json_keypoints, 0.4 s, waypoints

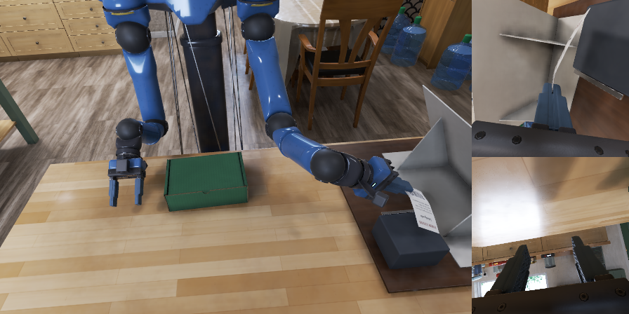R 574 -216 68, 87 0 -50, 0 100 0, 60. L 667 514 160, 2 91 -41, -1 -41 -91, 0. Base. Camera 1113 103 705, -74 1 -67, 5 100 -4
{"right": {"points": [470.5, -215.6, 128.4, 574.4, -256.0, 68.5, 574.4, -175.5, 68.3]}, "left": {"points": [665.1, 404.0, 209.2, 666.9, 509.6, 151.2, 667.1, 517.8, 169.6]}, "base": [0.0, 0.0, 0.000]}

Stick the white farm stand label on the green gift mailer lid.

{"right": {"points": [470.2, -215.6, 131.4, 574.1, -256.0, 71.5, 574.1, -175.6, 71.3]}, "left": {"points": [664.7, 404.0, 212.3, 666.7, 509.6, 154.5, 666.8, 517.7, 172.8]}, "base": [0.0, 0.1, 0.000]}
